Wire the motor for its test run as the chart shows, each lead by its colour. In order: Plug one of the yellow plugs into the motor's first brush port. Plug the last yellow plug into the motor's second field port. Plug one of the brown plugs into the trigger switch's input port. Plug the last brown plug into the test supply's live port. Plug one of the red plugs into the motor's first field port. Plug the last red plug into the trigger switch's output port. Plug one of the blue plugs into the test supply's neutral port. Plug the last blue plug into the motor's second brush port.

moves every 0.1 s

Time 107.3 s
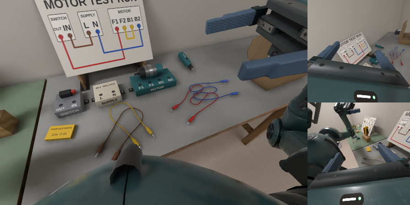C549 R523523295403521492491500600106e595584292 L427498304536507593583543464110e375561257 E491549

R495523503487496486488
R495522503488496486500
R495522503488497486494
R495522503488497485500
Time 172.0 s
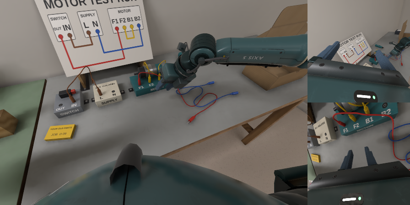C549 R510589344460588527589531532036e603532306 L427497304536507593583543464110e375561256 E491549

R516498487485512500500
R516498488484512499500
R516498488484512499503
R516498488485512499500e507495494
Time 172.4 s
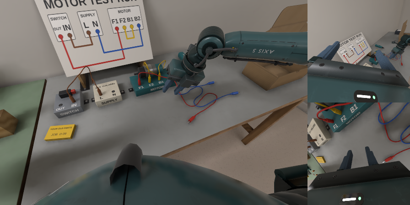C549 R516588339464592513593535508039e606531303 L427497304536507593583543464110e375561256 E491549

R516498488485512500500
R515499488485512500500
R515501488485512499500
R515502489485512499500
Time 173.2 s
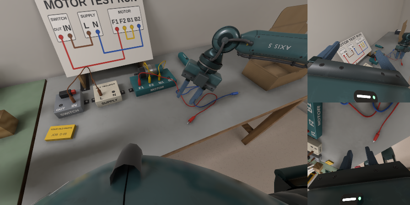C549 R529590329465592485588527460039e612533298 L427498304536507593583543464110e375562256 E491549

R513508491484512499500
R513509492484512500500
R512510492485512500500
R511512492485512499500
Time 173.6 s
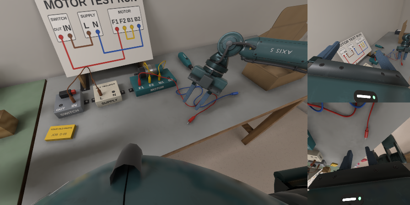C549 R534593326462588471579515440039e614535295 L427498304536507593583543464110e375562256 E491549

R511513494486512499500
R509512495488510500500
R507509496491507500500
R504506497494504500500
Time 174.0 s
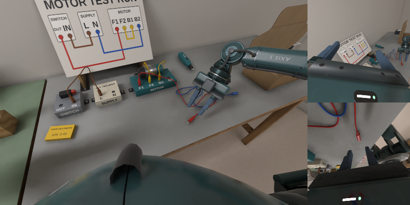C549 R538598323457582462569502428039e615538294 L427498304536507593583543464110e375562256 E491549

R502503499497503500500
hold
R500501500
hold
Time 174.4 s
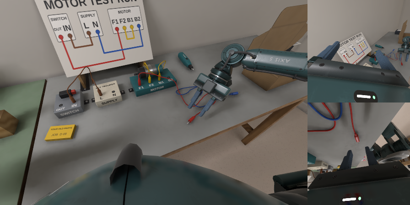C549 R538599323456581461567500426039e616538294 L427498304536507593583543464110e375562256 E491549

hold
hold
R500509499500500500489
R500518499
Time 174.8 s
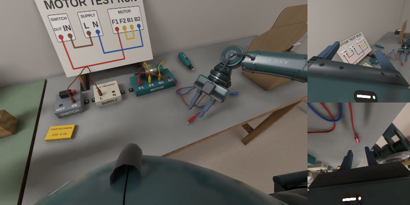C549 R539601323456581461567500426033e616539294 L427498304536507593583543464110e375562256 E491549

R500523499499500499500
R500522500e496503505
R501518500
R501513501
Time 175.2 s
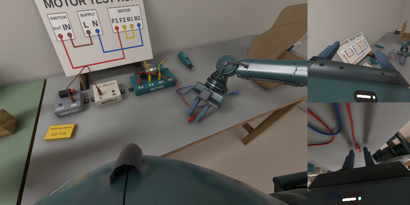C549 R539609323457581460567499426028e614540295 L427497304536508593583543464110e375561256 E491549

R500509500
R500506500
hold
R500503500
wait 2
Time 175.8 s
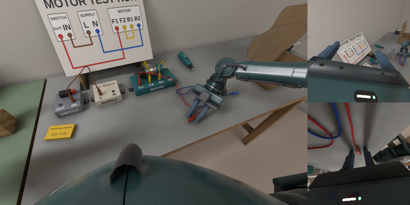C549 R539610323457581460567499426028e614541296 L427497304536507593583543464110e375561256 E491549

R500503500501500500472
hold
hold
hold
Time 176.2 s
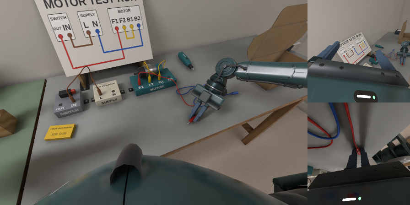C549 R539610323457581460567499426012e614541296 L427497304536507593583543464110e375561256 E491549

hold
hold
R499496501502498502500
R498483500504496505500
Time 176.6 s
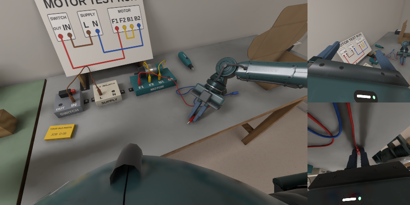C549 R539609323456581461569502427012e614541295 L427497304536507593583543464110e375561256 E491549

R496466497507494508500
R493454494510491511500
R490451492512490512500
R487452491512490512500
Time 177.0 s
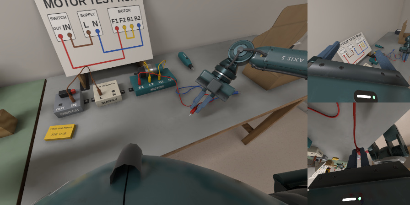C549 R535591320448579467575523438012e619537289 L427497304536507593583543464110e375561256 E491549

R483458489513490511500
R478466486514490511500
R472479483514491510500
R463490481515491510500e496496505
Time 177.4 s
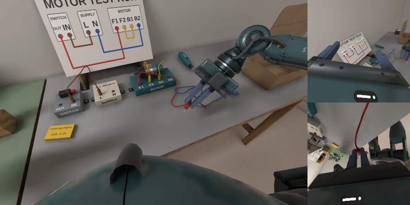C549 R525578314441577475577546456012e621535286 L427497304536507593583543464110e375561256 E491549

R457498483515491509500
R454501488516491509500
R453502494516492508500
R452501498517493507500
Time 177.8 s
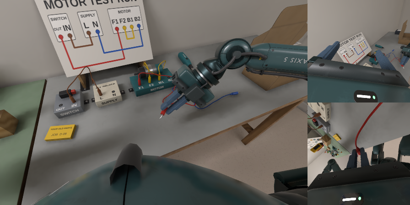C549 R506579310434574485575562478012e615535294 L427498304536507593583543464110e375561256 E491549

R451501500518493506500
R451502500518493505500e465494531
R451502501518493505500e461494530
R451502502518493504500e458494528
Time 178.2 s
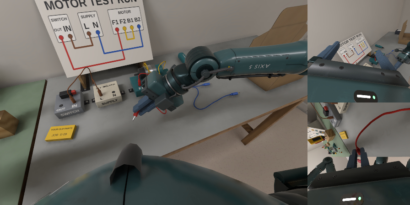C549 R485580309430571496571570504012e601534307 L427498304536507593583543464110e375562256 E491549

R452502503519493503500e455496526
R453502503519494502500e454498523
R453501503519494502500e451499519
R453503503519494501500e449501516
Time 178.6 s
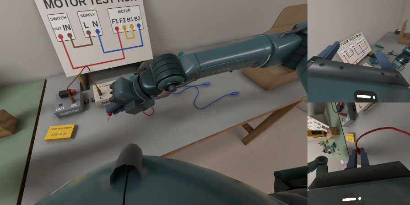C549 R465580310427568508567568530012e582531317 L427497304536508593583543464110e375560256 E491549

R452501503520494500500
R453501503519495499500
R454502503519495498500e446502505
R454501503519495497500e446496501
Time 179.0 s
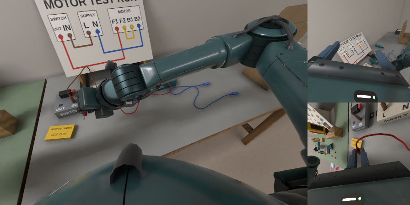C549 R445581311427566520564555553012e559533321 L427498304536507593583543464110e375561256 E491549

R454501504520495497500e447494497
R455502505520495496500e447493493
R456501507519496495500e450492490
R458501510519496494500e453492487
